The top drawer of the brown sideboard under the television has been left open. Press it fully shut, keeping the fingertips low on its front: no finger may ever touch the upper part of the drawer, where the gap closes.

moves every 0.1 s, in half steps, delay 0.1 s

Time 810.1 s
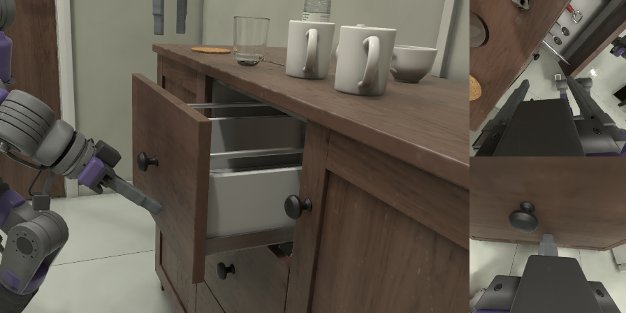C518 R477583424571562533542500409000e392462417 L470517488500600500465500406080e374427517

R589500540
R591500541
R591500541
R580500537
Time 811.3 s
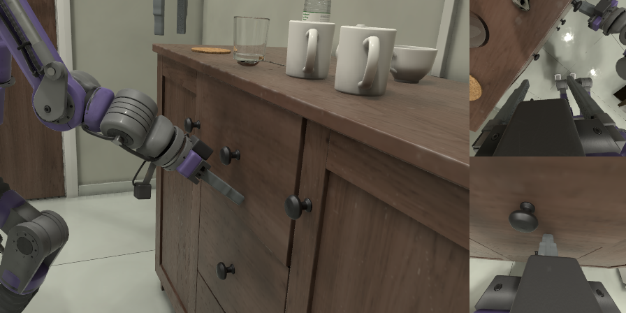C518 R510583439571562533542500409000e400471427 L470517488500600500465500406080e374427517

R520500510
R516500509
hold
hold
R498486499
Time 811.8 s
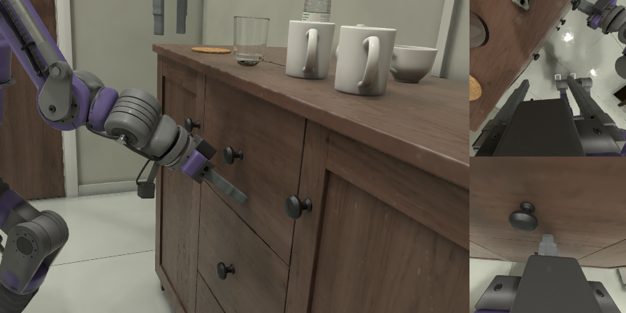C518 R511583440571563532542500409000e401472427 L470517488500600500465500406080e374427517

R478468491501500496540
R447452476501500498540
R429440467501500498540
R427438466500500500540
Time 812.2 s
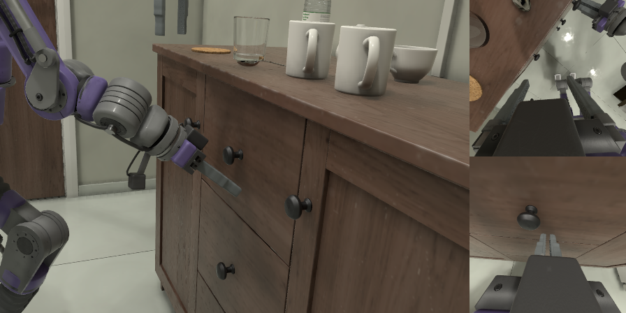C518 R505577437571562533542500409014e396465426 L470517488500600500465500406080e374427517

R433442469500500500540
R447454476500500500537
R464468483
R482484491
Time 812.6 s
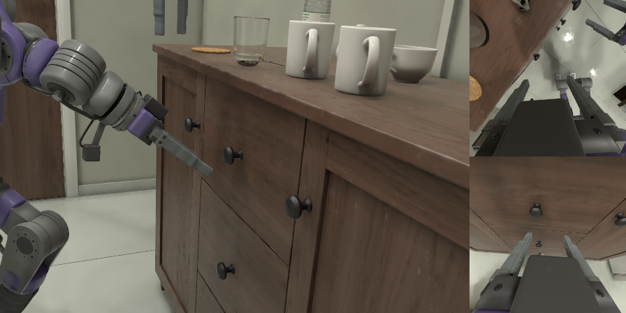C518 R491564431572562532541500409072e385452424 L470517488500600500465500406080e374427517

hold
hold
hold
hold
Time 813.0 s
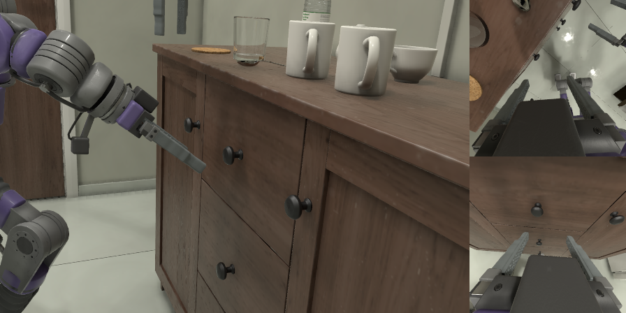C518 R489562430572562533542500409080e383450424 L470517488500600500465500406080e374427517

hold
hold
hold
hold
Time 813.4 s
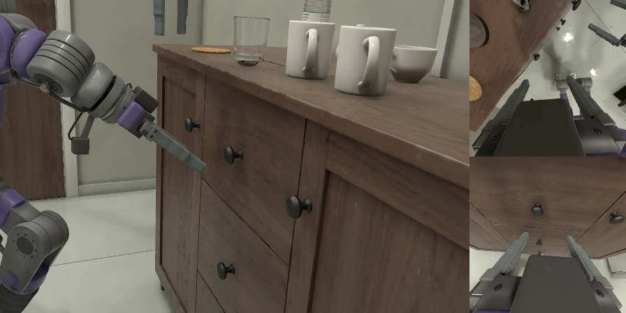C518 R489562430572562533542500409080e383450424 L470517488500600500465500406080e374427517

hold
hold
hold
hold
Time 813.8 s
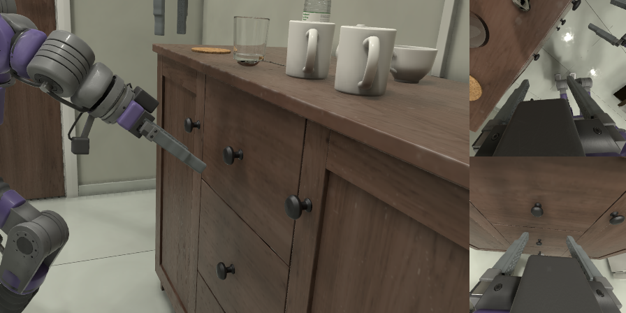C518 R489562430572562533542500409080e383450424 L470517488500600500465500406080e374427517

done
